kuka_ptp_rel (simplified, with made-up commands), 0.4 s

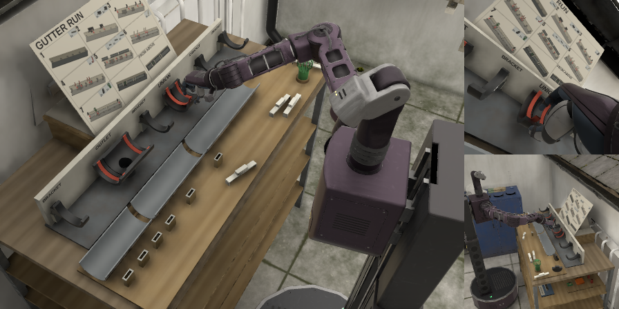R joints 98 72 -115 104 33 -48 82, 555 -368 114, 26 -5 -96, 91 -33 26, 19, tips 12 17 104, 12 61 105, 6 36 60, -8 34 52, -18 33 48. Torso joints 676. Base. Camera 127 654 1116, 18 -63 -75, -96 -29 2

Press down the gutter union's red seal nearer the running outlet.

PTP_REL {A1 9.33, A2 -2.52, A3 -3.67, A4 -5.78, A5 20.71, A6 -0.07, A7 -17.59}
GRIP(18.0)
SET_ring({ring_x 0.1, ring_y -0.1, ring_z 3.5})
